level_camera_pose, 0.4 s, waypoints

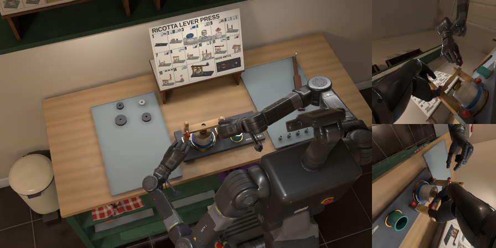R 186 1548 898, -3 81 59, -94 17 -29, 2, tips 15 34 124, 16 59 125, 7 45 63, -10 43 56, -22 42 51. L 19 1541 820, 38 36 85, -47 87 -15, 16, tips 15 -25 124, 15 -69 126, 7 -44 74, -10 -40 66, -22 -39 59. Base. Camera 1708, 1 86 51, 100 -1 0
R547887474497581559406517471002t500500500i500500500m500500500r500500500l500500500 L505885455538536585453587485016t500500500i500500500m500500500r500500500l500500500 B500500500

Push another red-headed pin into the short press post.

R546887477497581559406517471000t504526489i505476489 L505885455538536585452587485015i499500500
